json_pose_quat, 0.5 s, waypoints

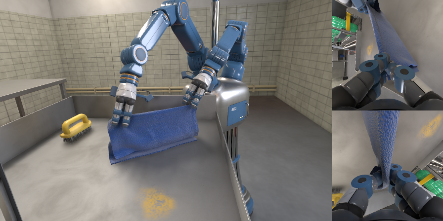R 260 -767 1054, 25 -45 -86, 87 -29 40, 0, tips 0 -13 116, 16 7 119, -17 7 119. L 321 -522 1074, 10 -75 -65, -59 48 -65, 0, tips 0 3 115, 17 -5 118, -20 -10 120. Camera 812 -989 1275, -77 56 -32, 60 80 -4
{"right": {"position": [0.260, -0.767, 1.054], "rotation": [0.265, 0.801, 0.536, -0.021], "gripper": 0.000, "thumb": [0.000, -0.013, 0.116], "index": [0.016, 0.007, 0.119], "middle": [-0.017, 0.007, 0.119]}, "left": {"position": [0.321, -0.522, 1.074], "rotation": [0.086, 0.303, -0.856, 0.410], "gripper": 0.000, "thumb": [0.000, 0.003, 0.115], "index": [0.017, -0.005, 0.118], "middle": [-0.020, -0.010, 0.120]}}

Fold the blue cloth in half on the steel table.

{"right": {"position": [0.268, -0.777, 1.043], "rotation": [0.264, 0.802, 0.535, -0.030], "thumb": [0.000, -0.003, 0.110], "index": [0.015, 0.000, 0.115], "middle": [-0.016, 0.001, 0.116]}, "left": {"position": [0.329, -0.529, 1.061], "rotation": [0.091, 0.310, -0.855, 0.405], "thumb": [0.000, -0.005, 0.110], "index": [0.015, 0.002, 0.114], "middle": [-0.015, 0.003, 0.115]}}
